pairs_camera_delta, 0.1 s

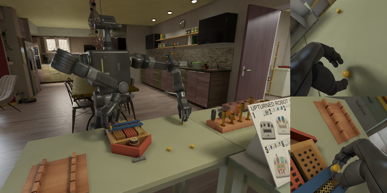R -189 162 835, -2 97 26, -58 20 -79, 11, tips 15 32 125, 23 59 125, 6 57 126, -9 41 58, -21 40 52. L 252 151 1058, 1 97 25, -23 -24 94, 35, tips 15 -22 124, 24 -72 125, 6 -72 125, -10 -40 66, -21 -39 60. Base. Camera 462, -1 -97 -26

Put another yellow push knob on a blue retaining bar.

R: position x=+0 y=-1 z=-1 rotation rx=-0.1 ry=+0.0 rz=+0.0 grip=-11 thumb thumb_x=+1 thumb_y=+7 thumb_z=-2 index index_x=+0 index_y=-2 index_z=-1 middle middle_x=+0 middle_y=-3 middle_z=-2 ring ring_x=+0 ring_y=+0 ring_z=-1 little little_x=+0 little_y=+0 little_z=+0 | L: position x=+0 y=+3 z=+1 grip=-6 thumb thumb_x=+0 thumb_y=-4 thumb_z=+0 index index_x=+0 index_y=+5 index_z=+0 middle middle_x=+0 middle_y=+5 middle_z=+0 ring ring_x=+0 ring_y=+0 ring_z=-1 little little_x=+0 little_y=+0 little_z=+0 | base forward=+0 left=+0 turn_left=+0.0
